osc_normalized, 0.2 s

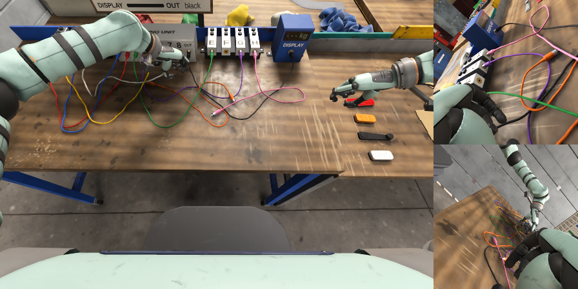R 430 -321 143, 4 29 -96, 14 94 30, 14, tips 14 21 91, 14 58 92, 5 36 62. L 589 128 91, 0 0 -100, -60 80 0, 13, tips 14 -21 90, 14 -58 92, 5 -37 62. Base. Head 0 57. Camera 111 -1 528, 45 0 -89, 0 -100 0

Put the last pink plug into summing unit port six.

[0.000, 0.000, 0.000, 0.000, 0.000, 0.000, 0.66, 0.000, 0.000, 0.000, 0.000, 0.000, 0.000, 0.000, 0.000, 0.000, -0.084, -0.101, -0.020, 0.003, 0.002, 0.310, 0.68, 0.000, 0.000, 0.000, 0.000, 0.000, 0.000, 0.000, 0.000, 0.000, 0.001, 0.000, -0.001, 0.000, 0.000]
